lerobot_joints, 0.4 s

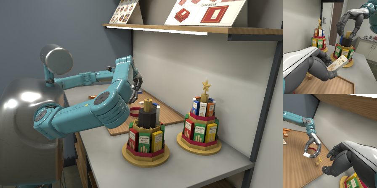R joints 144 53 -95 114 104 -54 39, 511 -109 256, 8 32 -94, 82 51 24, 33, tips 15 23 124, 22 71 126, 4 71 125. L joints 104 36 -76 88 130 -57 12, 524 8 157, -54 -54 -64, -67 74 -5, 23, tips 16 -28 124, 22 -65 125, 4 -66 125. Torso joints 160. Base. Camera 109 -1007 568, 42 85 -32, 90 -44 3
{"right_j1.pos": 144.2, "right_j2.pos": 53.2, "right_j3.pos": -94.9, "right_j4.pos": 114.0, "right_j5.pos": 103.9, "right_j6.pos": -54.3, "right_j7.pos": 38.5, "right_grip.pos": 34, "right_thumb_x.pos": 15.2, "right_thumb_y.pos": 22.8, "right_thumb_z.pos": 124.3, "right_index_x.pos": 21.5, "right_index_y.pos": 70.9, "right_index_z.pos": 125.6, "right_middle_x.pos": 3.8, "right_middle_y.pos": 70.6, "right_middle_z.pos": 124.9, "left_j1.pos": 103.9, "left_j2.pos": 35.6, "left_j3.pos": -75.8, "left_j4.pos": 88.4, "left_j5.pos": 130.0, "left_j6.pos": -56.6, "left_j7.pos": 12.5, "left_grip.pos": 24, "left_thumb_x.pos": 15.7, "left_thumb_y.pos": -27.5, "left_thumb_z.pos": 124.2, "left_index_x.pos": 21.6, "left_index_y.pos": -64.8, "left_index_z.pos": 125.3, "left_middle_x.pos": 4.2, "left_middle_y.pos": -65.8, "left_middle_z.pos": 124.6, "t1.pos": 159.8, "forward.pos": 0.0, "left.pos": 0.0, "turn_left.pos": 0.0}

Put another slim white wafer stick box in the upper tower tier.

{"right_j1.pos": 146.4, "right_j2.pos": 45.5, "right_j3.pos": -96.6, "right_j4.pos": 122.9, "right_j5.pos": 88.4, "right_j6.pos": -47.0, "right_j7.pos": 47.7, "right_grip.pos": 35, "right_thumb_x.pos": 15.3, "right_thumb_y.pos": 22.6, "right_thumb_z.pos": 124.3, "right_index_x.pos": 21.4, "right_index_y.pos": 70.3, "right_index_z.pos": 125.7, "right_middle_x.pos": 3.8, "right_middle_y.pos": 70.6, "right_middle_z.pos": 124.8, "left_j1.pos": 104.1, "left_j2.pos": 35.1, "left_j3.pos": -75.7, "left_j4.pos": 86.3, "left_j5.pos": 132.2, "left_j6.pos": -57.3, "left_j7.pos": 16.7, "left_grip.pos": 8, "left_thumb_x.pos": 16.1, "left_thumb_y.pos": -38.4, "left_thumb_z.pos": 121.7, "left_index_x.pos": 21.1, "left_index_y.pos": -57.2, "left_index_z.pos": 123.3, "left_middle_x.pos": 4.3, "left_middle_y.pos": -62.3, "left_middle_z.pos": 123.3, "t1.pos": 160.0, "forward.pos": 0.0, "left.pos": -0.1, "turn_left.pos": 0.0}
